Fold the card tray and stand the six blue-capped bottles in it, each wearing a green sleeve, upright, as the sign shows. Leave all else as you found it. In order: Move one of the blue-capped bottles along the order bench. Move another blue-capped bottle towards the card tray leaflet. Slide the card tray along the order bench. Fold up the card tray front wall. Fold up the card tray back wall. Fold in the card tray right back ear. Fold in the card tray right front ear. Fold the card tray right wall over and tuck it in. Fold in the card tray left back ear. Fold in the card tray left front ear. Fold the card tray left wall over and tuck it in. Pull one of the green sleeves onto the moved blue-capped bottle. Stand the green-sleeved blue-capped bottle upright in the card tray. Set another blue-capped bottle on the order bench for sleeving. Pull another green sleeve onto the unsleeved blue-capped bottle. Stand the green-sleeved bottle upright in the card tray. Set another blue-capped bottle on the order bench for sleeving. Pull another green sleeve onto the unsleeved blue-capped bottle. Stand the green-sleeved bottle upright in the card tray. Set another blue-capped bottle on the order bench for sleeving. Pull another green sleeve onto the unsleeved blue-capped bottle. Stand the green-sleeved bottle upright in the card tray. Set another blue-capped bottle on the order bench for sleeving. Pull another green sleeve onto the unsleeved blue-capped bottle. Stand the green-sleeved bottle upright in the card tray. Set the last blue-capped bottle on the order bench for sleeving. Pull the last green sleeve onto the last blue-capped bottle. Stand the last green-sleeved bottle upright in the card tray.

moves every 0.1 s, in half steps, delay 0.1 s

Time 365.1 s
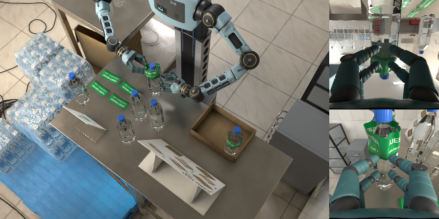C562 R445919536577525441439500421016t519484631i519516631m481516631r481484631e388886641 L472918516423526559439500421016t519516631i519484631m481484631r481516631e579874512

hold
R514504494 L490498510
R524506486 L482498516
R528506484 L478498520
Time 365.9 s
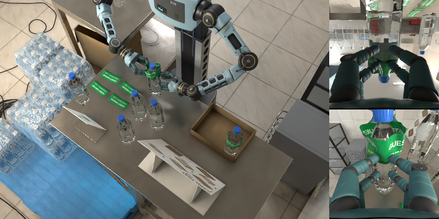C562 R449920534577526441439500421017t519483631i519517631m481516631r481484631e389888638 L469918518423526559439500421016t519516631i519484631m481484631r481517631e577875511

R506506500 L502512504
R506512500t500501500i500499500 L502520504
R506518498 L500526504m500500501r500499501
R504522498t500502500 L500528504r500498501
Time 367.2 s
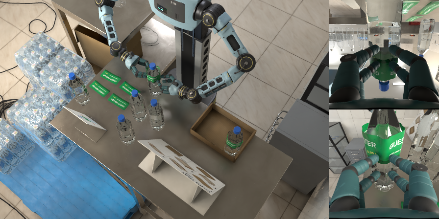C562 R449927534577525441439500421017t518483631i519516631m481516631r481484631e392891638 L469926518423525559439500420016t519516631i519484631m481483632r481518632e575880513

R506502498t500504499 L498502506r500494498
R506506500 L498512506m500502499
R506512500 L498522508
R506518498 L500530508r500494499
R506522498 L500532508
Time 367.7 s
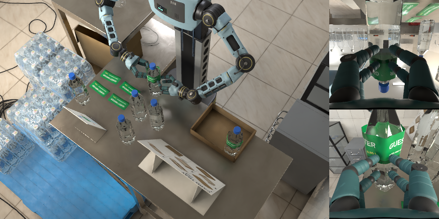C562 R449927534577525441439500421016t518484631i519516631m481516631r481484631e392891638 L469928518423525559439500420016t519516631i519484631m481483631r481516631e575880513

R506526498 L498532506
R506526498 L498532508
R504520498 L500526506m500502500
R502514500 L502520504r500497500
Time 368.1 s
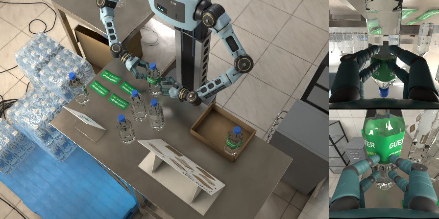C562 R449931534577525441439500421015t518485631i519516631m481516631r481484631e394893638 L470933518423525559439500420016t519516631i519484631m481484631r481515630e573883514

R492508508t500502500 L512510498
R480500518 L522500488
R470484528t500501500 L532476478m500500501r500498500
R464472532t500498500i500501500 L536456474m500499500r500502500
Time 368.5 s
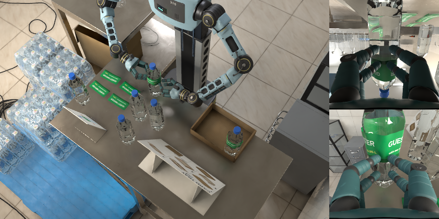C562 R448932535577526441439500421012t518486631i519514631m481516631r481484631e394893638 L471934516423526559439500421016t519516631i519484631m481486631r481512631e573883514

R472474526i500502500 L530456482r500504500
R484482516
L508486496m500499500
hold
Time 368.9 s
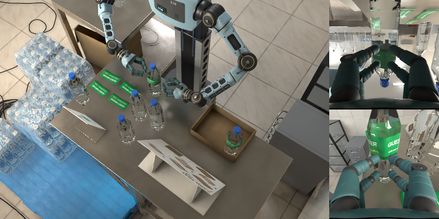C562 R443929538576526441439500421015t518485631i519516631m481516631r481484631e392890643 L476929514423526559439500421016t519516631i519484631m481485631r481516631e577878513

hold
hold
R482476516504500506500t500493500i500506500m500506500r500494500 L502456502496500494500t500507500i500493500m500493500r500507500
R464454532508500510500t500481500i500518500m500518500r500482500e464444526 L504414500492500490500t500514500i500486500m500486500r500514500
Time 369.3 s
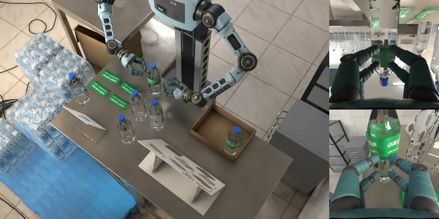C562 R443928539576526441439500421018t518483631i519517631m481517631r481483631e391889643 L476928513424526559439500421019t519518631i519483631m481483631r481517631e578877513

R448434544510500516500t500481500i500519500m500519500r500481500 L506378498488500486500
R442426550512500516500 L508366498488500484500
R440424550512500516500r500493500 L508360498488500484500
R444426546514498520500 L508364500486502482500
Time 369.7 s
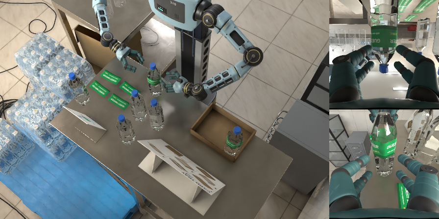C562 R434918545573536443439500421054t518464631i519535631m481535631r481465631e384876650 L477908512426536556439500420043t519530631i519470631m481471631r481530631e583863511

R456440538524490538500 L504384504480502474500
R466458528534480560500 L496406510472502462500
R474476520544474580500 L482424520460502448500
R474484514548472592500 L468432528450502436500
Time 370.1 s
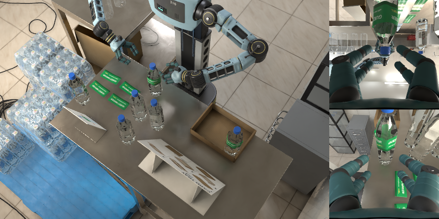C562 R429911551566561456446497416055t518464631i519536631m481536631r481464631e380866650 L476892514435556552438501422044t519530631i519470631m481470631r481530631e584855510

R474488512550474596500 L452438534442500428500e360560418
R472488510550474598500 L440444540436498424500e298544402
R474488510550474598500 L430454544432496422500e252512408
R476488512546468596500 L428464550432496424500e236466432
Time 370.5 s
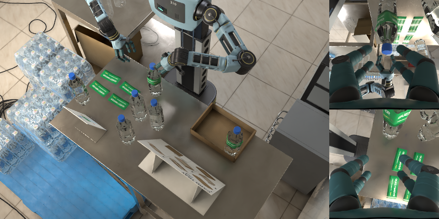C562 R425910553536591480460496409055t518464631i519536631m481536631r481464631e378865638 L470885518460585535437502422044t519530631i519470631m481470631r481530631e569862500

R480492514528440576500 L434478550438498432500e264428462
R486496516512408548500 L446490546446500442500e304408490
R492500518504380522500 L468496532462500460500e374426502
R494504520502368508500e496486504 L486498520e430454504
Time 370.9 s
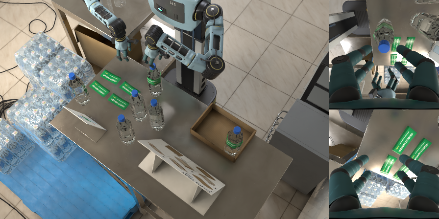C562 R420910556501600499501499400055t518464631i519536631m481536631r481464631e378863619 L460883525496600504439501421044t519530631i519470631m481470631r481530631e527852492

R494506518500362504500e494486514
R496506516500362502500 L502500502
R496508514500362500500
R496510512500364500500
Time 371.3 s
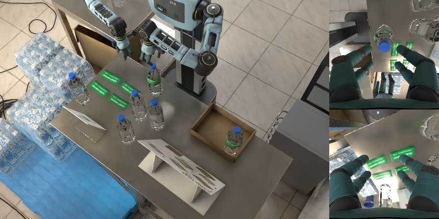C562 R419911558500600500561500421055t518464631i519536631m481536631r481464631e377861621 L459882526500600500439500421044t519530631i519470631m481470631r481530631e524850492

R496522492500374500500
R500536466500386500500
R504548442500398500500
R506554430500404502500
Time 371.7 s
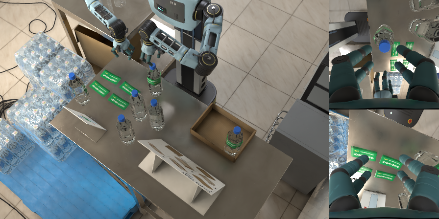C562 R419914556501600500597499475055t518464631i519536631m481536631r481464631e377861621 L459883526500600500439500421044t519530631i519470631m481470631r481530631e524850492

R506556428500406502500e518514436
R506558428498406502500e522512434
R506558428498406500500
R504556428498406500500
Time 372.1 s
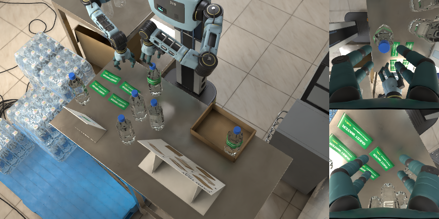C562 R419923545500600501597499526055t518464631i519536631m481536631r481464631e380864611 L459883526500600500439500421044t519530631i519470631m481470631r481530631e524850492

R504556428498406500500
R504554430496410500500
R504540448496434500500
hold
